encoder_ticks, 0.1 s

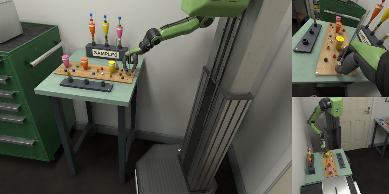R joints -39 28 117 -43 67, 292 -277 35, 14 28 -95, 82 -58 -4, 21, tips 15 29 125, 23 65 126, 6 65 125, -10 40 66. Torso joints 852. Base. Camera 360 676 548, -14 -80 -59, -99 13 7
1608,2371,3382,1562,2806,21,15,29,125,23,65,126,6,65,125,-10,40,66,852,0,0,2048

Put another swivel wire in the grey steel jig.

1607,2372,3383,1562,2808,10,15,35,125,23,59,126,6,61,125,-10,40,65,852,0,0,2048
